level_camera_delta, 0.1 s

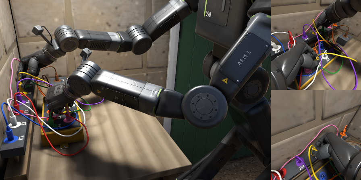R -390 322 763, -32 79 -52, -85 1 53, 2, tips 16 34 125, 16 57 126, 6 45 63, -10 43 57, -22 42 51. L -227 372 712, 1 80 60, 100 1 -3, 2, tips 15 -35 125, 16 -58 126, 6 -45 63, -10 -43 56, -22 -42 51. Base. Camera 460, 1 41 91, 100 -2 0

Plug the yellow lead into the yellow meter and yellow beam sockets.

R500507500502500500498t505539480i508463477m500500501r500500500l500500500 L501509499502500497498t505462480i509539477m500500500r499500501l500501500 B500500500
